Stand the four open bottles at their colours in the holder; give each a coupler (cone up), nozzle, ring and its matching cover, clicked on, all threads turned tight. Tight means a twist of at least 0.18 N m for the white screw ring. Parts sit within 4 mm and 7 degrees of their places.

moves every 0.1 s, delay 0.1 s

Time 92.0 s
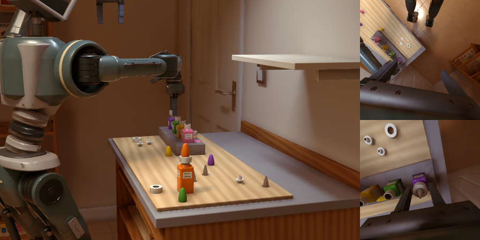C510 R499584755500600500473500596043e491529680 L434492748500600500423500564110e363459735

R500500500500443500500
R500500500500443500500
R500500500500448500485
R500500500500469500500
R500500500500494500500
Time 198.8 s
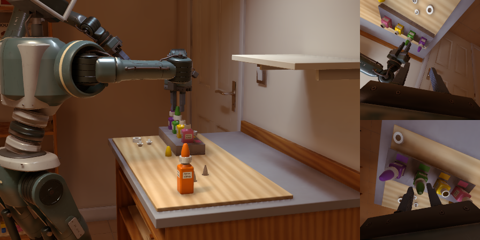C510 R503577734500600501573500432034e503531660 L454536747570570515463517591052e348471758

R500503500500491500500 L511525499506508487500e508543537
R499505500500487500500 L513527500506508485500
R499505500500484500500 L514527499507508484500
R500504499500484500500 L513525497507508484500e505575534
R500504499500486500500 L512523496506508486500e499585529
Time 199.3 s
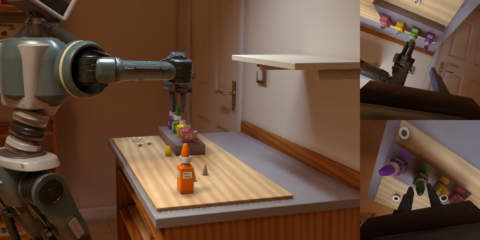C510 R503579734500600501585500448034e503531659 L460551745586550509481514597052e353493774

R500503500500489500500 L509517499504505489500e492587520
R500502500500492500500e499500500 L506513499503504492500e490587509
R500502500500494500500 L505512499503503494500e490587498
R500501500500494500500e500503500 L506512500503503494500e491582489
R500501500500494500500 L506512500503503494500e491579480
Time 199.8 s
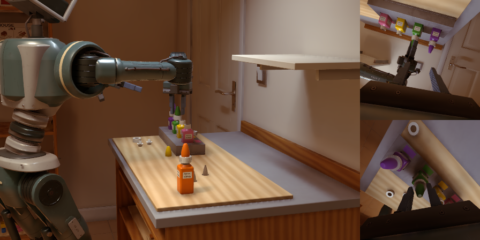C510 R503580734500600500594501465034e503531659 L465560743595532503494509599052e350538783

R499502499500495500500 L508514498503504492500e493578470
R500501500500495500500 L510515498504505491500e495570465
R500502500500495500500 L511517498504505490500e497555466
R500501500 L516520496504504492500e503542469
L521523493503503494500e511533471
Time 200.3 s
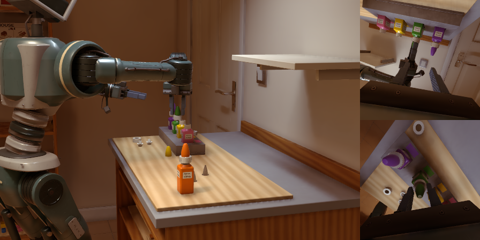C510 R503581734499600500597501475034e503532659 L469567742598518497503503600052e347574768

L526525491e519527472
L529526491e524521474
L532523490e527516476
L533521489e528512477
L529516490e526508480
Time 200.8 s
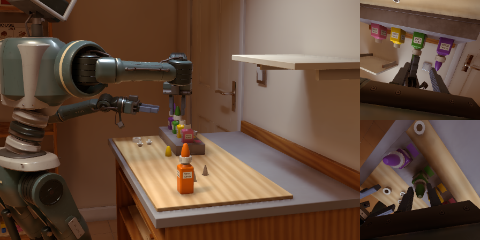C510 R503581734500600500597501475034e503532659 L484580738599512494506500600052e357588754

L523512493500500500500
L513506496
hold
hold
L499500500
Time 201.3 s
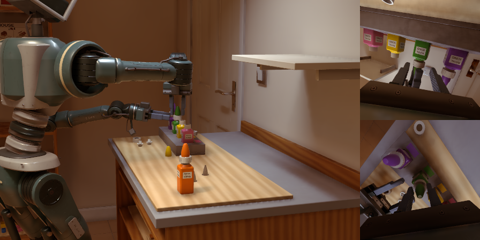C510 R503581734500600500597501475034e503532659 L494585735599512494506500600052e366590748

hold
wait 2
L502501500500500503500
L503501499500500508500
R501500500 L504502498501500511500
L505502498501500512500
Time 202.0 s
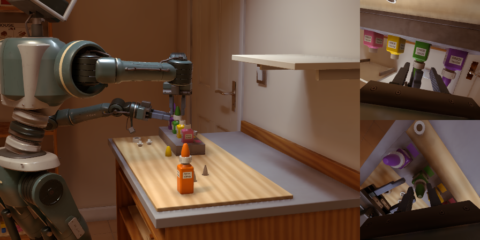C510 R503581734500600500597501475034e503532659 L494585734598520494506500600052e367588749

L507502499500500510500
L509502499500500506500e513488507
L512502499500500503500e513488506
L514502499e514490502
L514501499
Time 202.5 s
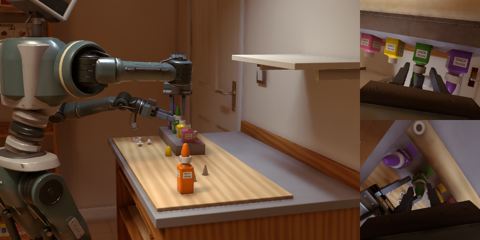C510 R503581734500600500597501475034e503532659 L499586734595532495506500600052e375582753

L513502499
L508501499
hold
hold
R500500500500500500466 L500500500500500500460
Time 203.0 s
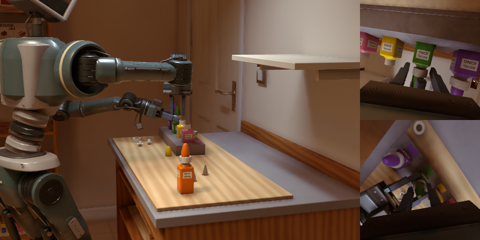C510 R503581734500600501597501475034e503532659 L504587733595532495506500600052e379579752

L500500501500500500460
L500500500500500500460
L500500500500500500461
hold
hold
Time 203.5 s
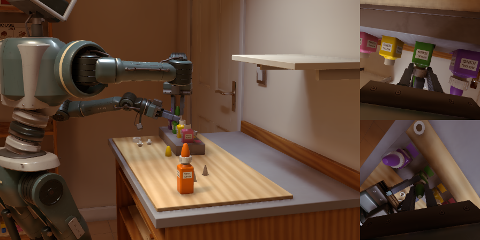C510 R503581734500600500597501475022e503532659 L504587734595532495505500600033e379579752

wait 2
R500498500 L500501499
R500495500 L500502499
R500493501 L500503499
R500491501 L500504500
R500493500 L500505500
R500495500
R500495500 L500506500
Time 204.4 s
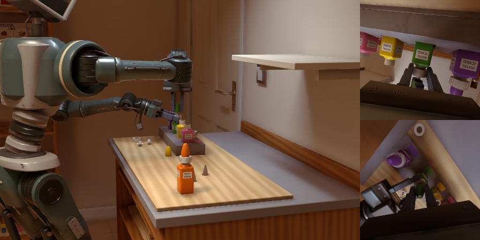C510 R503578734500600501597501475022e503531659 L504587734595531495506500600033e379580752

R500495500
R500494500
R501494500
R501494500
R501495500
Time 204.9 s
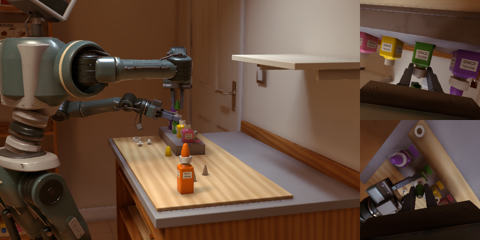C510 R503575734500600501597501475022e503530659 L504587734595531495506500600033e379580752

R500495500
R500495500
R500494500
R501495500
R501497500
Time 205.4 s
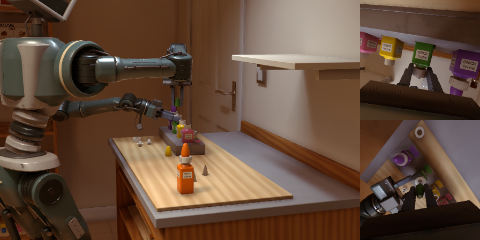C510 R503572734500600501597501475022e503528660 L504587734595531495506500600033e379580752

hold
hold
hold
R508502497 L500503500
R516505493500501500500 L500500500500500501519
R526516488500503500500
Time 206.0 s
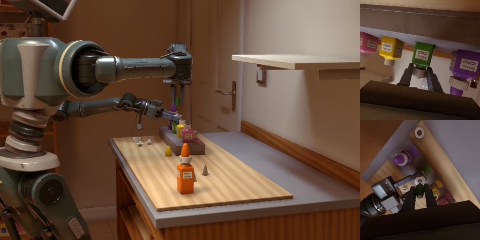C510 R504571733500600501597500475022e503528659 L504587734595531495506500600033e379580752

R531526485500504500500 L498498500
R533533484500503499500 L489495501
R532536485500503499500 L479491502
R531537486500503500500 L472489504
R530537486500503500500 L469488505499499501500
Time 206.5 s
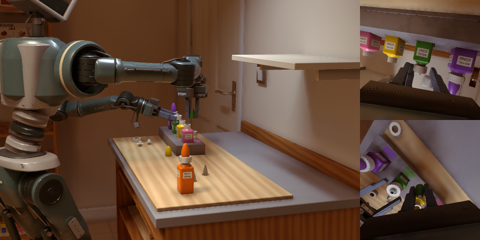C510 R518583727500600501596500471022e505534652 L501586734595531495506500600052e375580754

R529538486500503500500 L467491509497495505500
R526537487500503499500 L465493512494491510500
R518530492 L464494514493489512500e483501506
R511523495 L462495516492489512500e484500506
R504512499 L462496516492489512500
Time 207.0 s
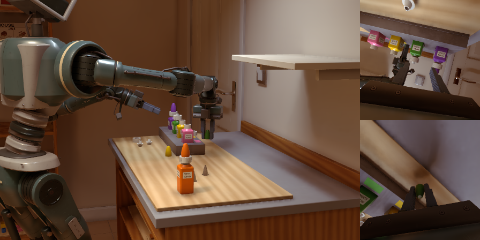C510 R533604719500600500594500465022e505541650 L481580739591542502494507600052e364581759

L462496516492489512500
L462495516492489512500
L461495516492488513500
L460495516492488513500e490492509
L461495516492489513500e490492508
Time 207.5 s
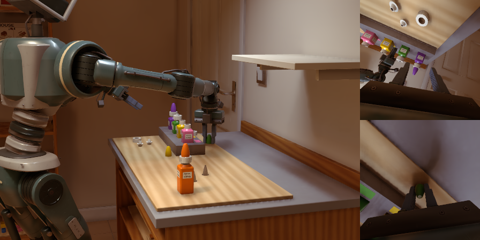C510 R534607719500600500594500465022e505543651 L460578747577562512471517594052e356578765

L461495515492489513500e490491508
L461494515493488513500e490490510
L461495515493488512500e490489509
L461494515492489512500e486483513
L460494515492489513500e482474518
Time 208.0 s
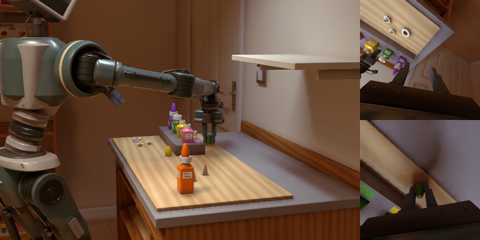C510 R534607719500600500594500465022e505543651 L439575756558580517448520583052e350573769

L460494514492489513500e478468519
L460493514492488512500e475465517
L460493514492489512500e473465514
L460494514492489513500e472466511
L460493514492489513500e473467507
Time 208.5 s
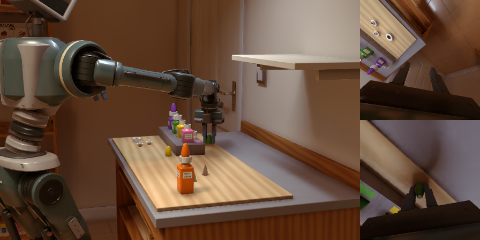C510 R534607719500600500594500465022e505543651 L418571763535592515428517568052e338557778

L461493513493489512500e472467504
L460493513493489512500e472469501
L460493513492489512500e471469499
L463493512492489512500e475474497
L470494510494491509500e483481496
